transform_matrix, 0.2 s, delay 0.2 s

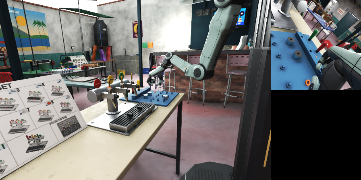R 516 -297 847, 7 -4 -100, 94 34 5, 11, tips 22 35 129, 23 78 131, 8 53 89, -13 48 79. Base. Camera 261 948 1149, 31 -92 -25, -95 -31 -4
matrix: -0.339 0.938 0.067 0.516 0.939 0.342 -0.041 -0.297 -0.061 0.049 -0.997 0.847; gripper: 0.011; thumb: 0.022 0.035 0.129; index: 0.023 0.078 0.131; middle: 0.008 0.053 0.089; ring: -0.013 0.048 0.079
base: 0.000 0.000 0.000

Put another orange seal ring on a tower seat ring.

matrix: -0.333 0.941 0.065 0.514 0.940 0.336 -0.050 -0.307 -0.069 0.045 -0.997 0.817; thumb: 0.023 0.035 0.129; index: 0.023 0.077 0.131; ring: -0.013 0.048 0.080
